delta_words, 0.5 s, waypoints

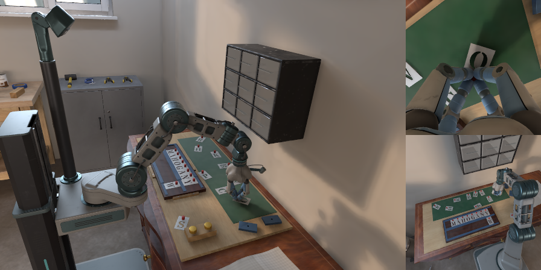R 184 728 939, 5 100 0, -80 4 -60, 7, tips 0 -13 157, 13 0 157, 0 13 157, -12 0 157. Base. Camera 775, 2 43 90, 100 -4 0

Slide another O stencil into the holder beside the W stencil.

R left 28 up 31 away 4 tipnear 1 ccw 14 close 7t500508496i488500494m500488494r512500493
